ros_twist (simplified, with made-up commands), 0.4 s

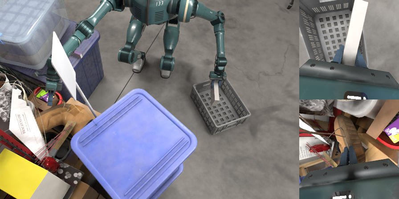R 787 -365 653, 71 -6 -70, -66 -41 -63, 4. L 219 524 275, 35 6 -93, 19 -98 1, 33. Camera 1244 249 1703, -49 -10 -87, -22 97 1

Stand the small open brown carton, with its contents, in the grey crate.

right_twist: {linear: {x: 0.004, y: 0.004, z: -0.013}, angular: {x: 0.00, y: 0.00, z: 0.00}}
right_gripper: {position: 0.006}
left_twist: {linear: {x: 0.000, y: 0.000, z: 0.000}, angular: {x: 0.00, y: 0.00, z: 0.00}}
left_gripper: {position: 0.028}
